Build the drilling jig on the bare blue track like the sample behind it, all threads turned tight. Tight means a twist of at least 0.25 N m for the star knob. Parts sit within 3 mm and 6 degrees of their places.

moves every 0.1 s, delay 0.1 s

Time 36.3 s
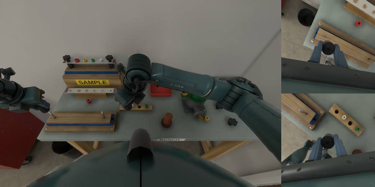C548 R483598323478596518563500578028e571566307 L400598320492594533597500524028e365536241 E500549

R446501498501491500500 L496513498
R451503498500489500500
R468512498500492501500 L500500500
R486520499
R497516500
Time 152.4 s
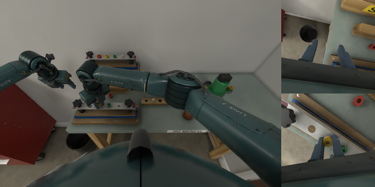C548 R451615334488599509569502572020e529558305 L407609361500594535600500499051e377557273 E500549

hold
R505499504502502498500
R509497507504503496500
R510497508504503495500
hold
hold
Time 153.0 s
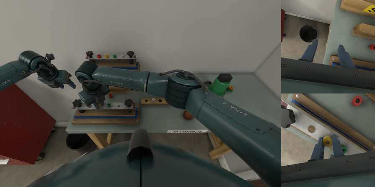C548 R451614334489599511571500571021e529558305 L407609361500594535600500499051e377557273 E500549

hold
hold
R510496508
R510493508
R508496507
R500502501
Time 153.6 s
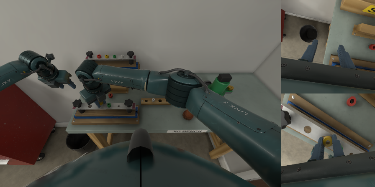C548 R453613336492599513572497570020e529557306 L407608361500594535600500499051e376557273 E500549

R498505499
R499506499
hold
hold
hold
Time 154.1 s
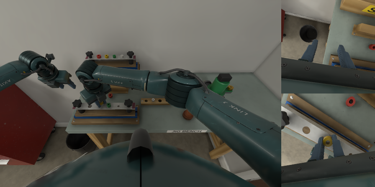C548 R453614336492599513572496570020e529557306 L407609361500594535600500499051e376557273 E500549

R501504500
R501507500
R501509500
R501512501
R501514501
R501517501
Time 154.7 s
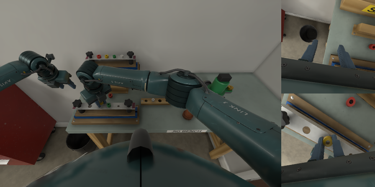C548 R453614337491599513572497570021e529557306 L407608361500594535600500499051e376557273 E500549

R501518501
R499501501500500500500
R500501501500500499500
hold
hold
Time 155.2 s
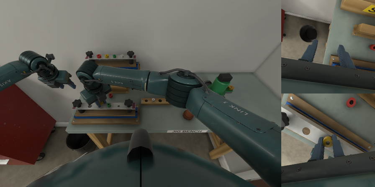C548 R453614336492599513572497570020e529557305 L407609361500594535600500499051e376557272 E500549

hold
hold
R501500499
R501498499
hold
hold
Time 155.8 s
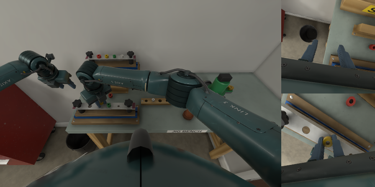C548 R453614336492599513572496570020e529557306 L407609361500594535600500499051e376557273 E500549

hold
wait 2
R500496500
R500493500
R500494500
hold
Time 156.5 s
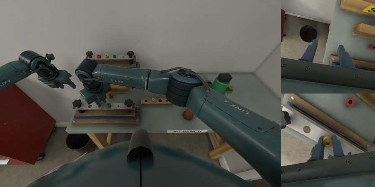C548 R453612336492599513572496570020e529556306 L407609361500594535600500499051e376557273 E500549

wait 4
R499501500
hold
hold
hold
R499500499
R498501497
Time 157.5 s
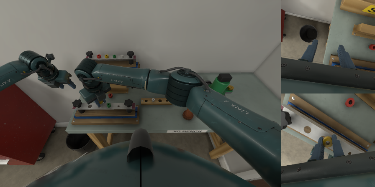C548 R453612336492599513572496570020e529556306 L407609361500594535600500499051e376557273 E500549

R497502496499500501500
R496503496
R496502496
R496502496500500501500
R497503498
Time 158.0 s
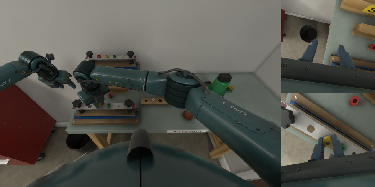C548 R451613334491599512572498570020e528557305 L407609361500594535600500499051e376557273 E500549

R499505500
R500506500
R500505500
R500500500
hold
hold
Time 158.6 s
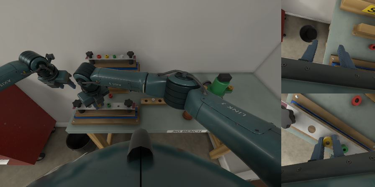C548 R450615334490599512572498570020e528558305 L407609361500594535600500499051e376557273 E500549

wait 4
R500502500
R500503500
R500504500
hold
hold
hold
R501504500
R500503499
hold
R499504500
hold
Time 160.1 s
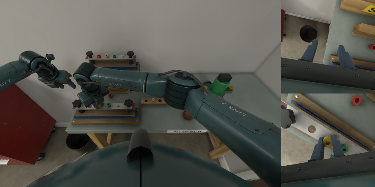C548 R450615334490599513572498570020e528558305 L407609361500594535600500499051e376557273 E500549

hold
R500503501
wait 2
R501503501
R502504501
R502504500
hold
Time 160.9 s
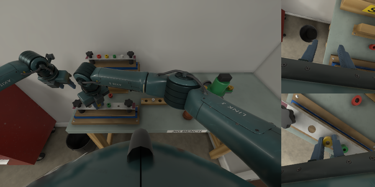C548 R450615334490599512571499570020e528558305 L407609361500594535600500499051e376557273 E500549

R502504499
hold
R502504498
R501504498
R500504498499500499500
R498504498
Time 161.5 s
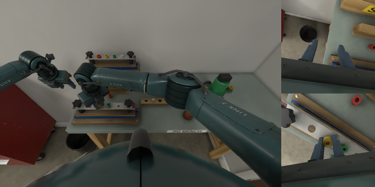C548 R450615334490599513572499570020e528558305 L407609361500594535600500499051e376557273 E500549

R498504499
R497503499
R497503500
R496503501
hold
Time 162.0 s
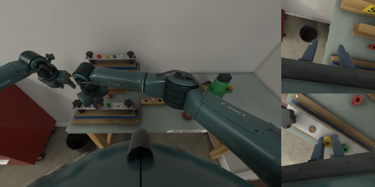C548 R450615334490599512572499570020e527557305 L407609361500594535600500499051e376557273 E500549

R499504502
R499503503
R499503504
R500503504
R501504502
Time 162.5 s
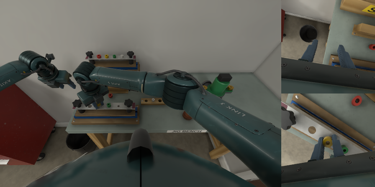C548 R450615334490599511572499570020e526557305 L407608361500594535600500499051e376557273 E500549

R502503501
R503503501
R504504501
R505504500
R505504499
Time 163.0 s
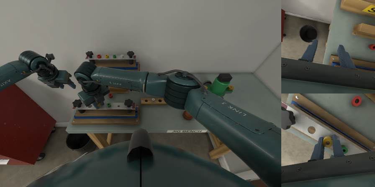C548 R450615334489599512572499570020e528557305 L407609361500594535600500499051e376557273 E500549

R504504499
R504504498
R503504497
R503504496
R501504497
